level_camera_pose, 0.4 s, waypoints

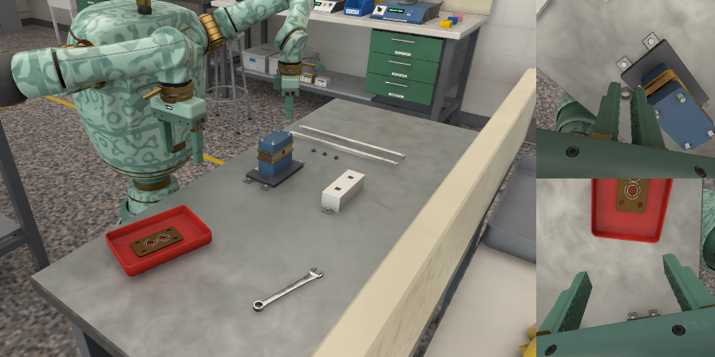R -179 418 808, 0 100 0, -83 0 56, 74. L 61 481 1170, 0 100 1, -2 1 -100, 12. Base. Camera 629, 0 51 86, 100 0 0
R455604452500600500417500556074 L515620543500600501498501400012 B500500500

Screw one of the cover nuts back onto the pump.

L507622532500600500566500424000
